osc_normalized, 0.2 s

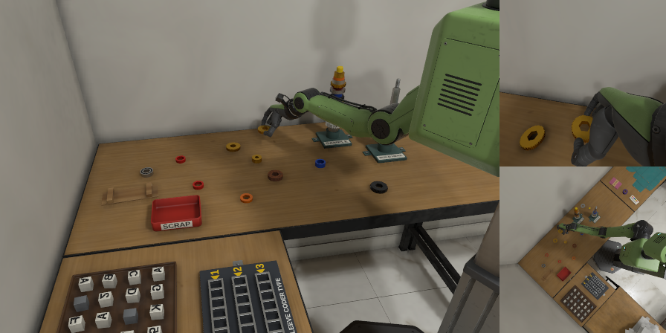R 725 -87 48, 30 47 -83, 86 -52 2, 29, tips 16 17 112, 16 77 112, 6 45 63, -10 43 56. Base. Camera -195 674 704, 66 -50 -56, -62 -79 -2

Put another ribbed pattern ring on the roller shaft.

[-0.154, -0.069, 0.073, -0.031, -0.062, 0.001, 0.71, 0.000, 0.000, 0.000, 0.000, 0.000, 0.000, 0.000, 0.000, 0.000, 0.000, 0.000, 0.000, 0.000, 0.000, 0.000]
